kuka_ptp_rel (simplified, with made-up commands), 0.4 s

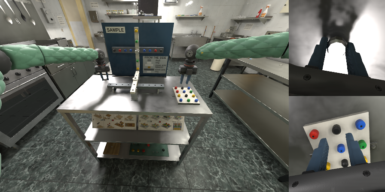R joints 122 47 -124 102 -71 77 -132, 788 -291 75, 0 0 -100, -3 -100 0, 32. L joints 109 41 -118 76 107 -78 43, 939 361 22, 0 0 -100, -23 97 0, 32. Torso joints 537. Camera 152 1 429, 79 1 -61, 1 -100 0

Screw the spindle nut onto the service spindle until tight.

L: PTP_REL {A1 3.35, A2 -0.36, A3 0.66, A4 6.23, A5 0.68, A6 -1.45, A7 3.31}
L: GRIP(0.0)
